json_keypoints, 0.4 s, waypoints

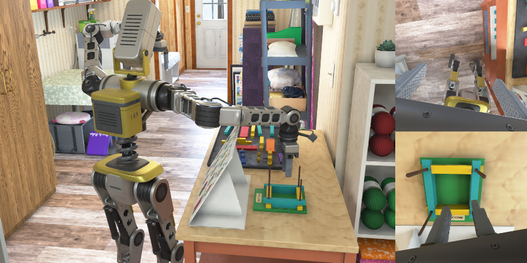R 73 -654 139, 0 0 -100, -82 -58 0, 34. L 381 134 404, 0 0 -100, 0 -100 0, 110. Base. Camera -1282 -1118 797, 80 49 -34, 52 -86 -3
{"right": {"points": [72.9, -653.2, 258.7, 94.9, -638.0, 138.7, 51.0, -669.1, 138.8]}, "left": {"points": [380.3, 133.9, 523.6, 380.6, 68.9, 403.6, 380.5, 198.9, 403.6]}, "base": [0.0, 0.0, 0.000]}

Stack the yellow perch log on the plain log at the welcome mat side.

{"right": {"points": [196.5, -584.4, 269.6, 210.1, -560.8, 149.6, 183.7, -607.7, 149.5]}, "left": {"points": [380.6, 133.9, 523.4, 380.9, 68.8, 403.4, 380.7, 198.8, 403.3]}, "base": [-0.1, 0.0, 0.000]}
